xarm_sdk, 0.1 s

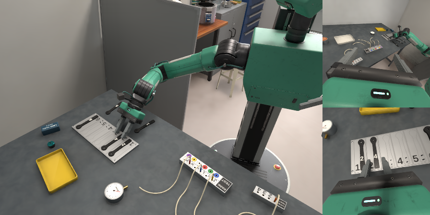R 507 -598 29, 65 -26 -72, -37 -93 0, 32. L 450 56 261, 40 -87 -29, -90 -44 5, 110. Base. Camera 1104 -200 721, -74 -27 -62, -34 94 0
right.set_servo_cartesian([507.0, -598.3, 29.5, 179.8, -44.1, -21.6])
right.set_gripper_position(251)
left.set_servo_cartesian([450.2, 55.9, 261.3, 169.6, -72.9, -54.1])
left.set_gripper_position(850)
base.move(0.0, 0.0, 0.0)

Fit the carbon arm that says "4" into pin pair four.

right.set_servo_cartesian([507.7, -598.1, 26.8, 179.8, -44.2, -21.6])
left.set_servo_cartesian([450.3, 55.9, 261.3, 169.7, -73.0, -54.2])
